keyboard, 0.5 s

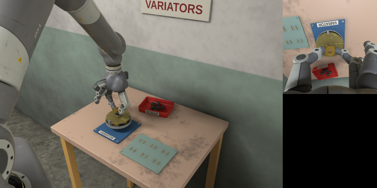R -117 563 855, 0 100 0, -68 0 73, 26, tips 0 -26 175, 30 109 169, 0 24 177, -30 109 169. Camera 665, -1 50 87, 100 3 0

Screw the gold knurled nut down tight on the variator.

> e60 x15 index 0 -9 5 ring 0 -8 4
